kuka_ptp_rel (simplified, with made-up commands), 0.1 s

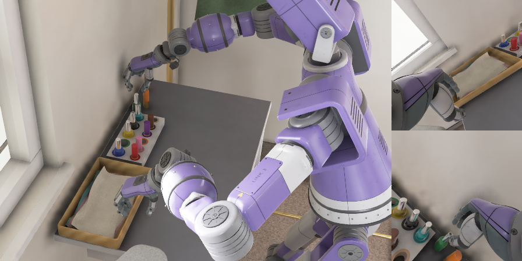R joints 81 52 -82 71 66 -27 16, 627 -317 107, 16 3 -99, 97 20 16, 27, tips 15 26 125, 24 68 126, 6 68 126, -10 40 66. L joints 75 65 -84 124 29 -63 74, 441 214 118, 1 -1 -100, -100 0 -1, 42, tips 15 -18 124, 21 -75 125, 4 -75 125, -12 -76 122. Torso joints 495. Base. Camera 66 1254 1281, 17 -76 -63, -97 -25 4

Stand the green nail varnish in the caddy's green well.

R: PTP_REL {A1 -0.55, A2 -0.65, A3 -0.05, A4 -1.16, A5 0.41, A6 0.76, A7 -0.70}
R: GRIP(27.8)
L: GRIP(42.0)
